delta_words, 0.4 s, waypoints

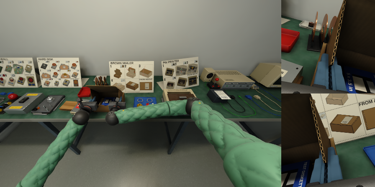R -157 520 553, 3 15 99, 100 1 -3, 2. L -361 523 555, -2 14 99, 100 -3 3, 2. Base. Head 0 40. Camera 626, 0 65 76, 100 0 0

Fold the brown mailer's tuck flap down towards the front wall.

R down 1 tipaway 0 open 22 L right 0 tipaway 0 close 2 B500500500
